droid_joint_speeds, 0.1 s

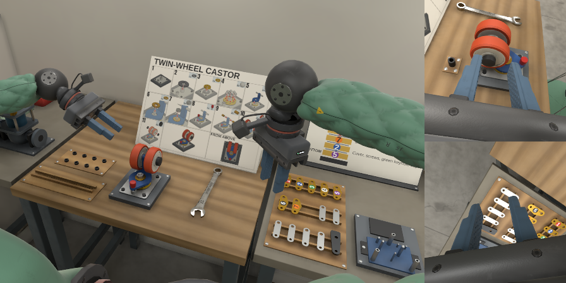R joints 111 79 -99 139 -79 94 -62, 493 -359 223, 0 0 -100, 85 53 0, 34. L joints 68 47 -70 105 125 -60 120, 727 55 151, -20 -84 -51, -97 23 0, 34. Torso joints 646. Base. Camera -45 -251 665, 83 3 -56, 8 -100 6

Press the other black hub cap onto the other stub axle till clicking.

[0.00, 0.00, 0.00, 0.00, 0.00, 0.00, -0.01, 0.69, -0.03, 0.11, 0.07, -0.02, 0.07, -0.11, -0.09, 0.69, 0.001, 0.000, 0.000, 0.00]
